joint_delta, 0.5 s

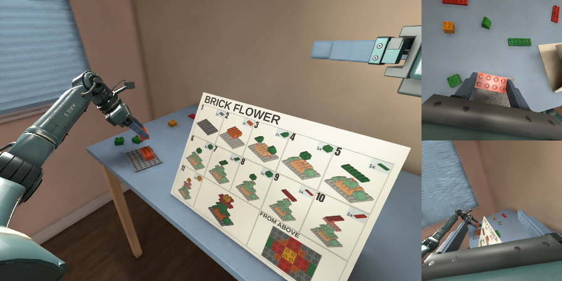R joints 64 19 -22 120 -122 71 20, 472 -18 393, 59 80 -7, 80 -60 -6, 110. L joints 58 59 -25 60 -99 89 -47, 566 506 100, 44 -34 -83, -61 -79 0, 62. Torso joints 257. Base. Head 24 31. Camera 112 37 428, 78 35 -52, 41 -91 0

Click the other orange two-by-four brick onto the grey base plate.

L501500500499500500500490 B503454546
